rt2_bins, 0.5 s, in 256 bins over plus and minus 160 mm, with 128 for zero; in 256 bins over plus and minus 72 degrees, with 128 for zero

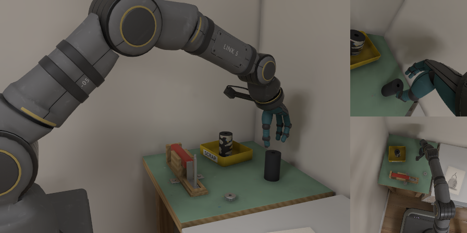R 628 167 105, 0 0 -100, 93 38 0, 46, tips 12 10 105, 20 68 106, 6 68 105. Base. Camera 166 -474 388, 30 91 -28, 95 -31 -2

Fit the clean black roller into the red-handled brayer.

0 128 128 103 128 128 128 126 128 130 128 128 125 128 128 126 128 128 128 128
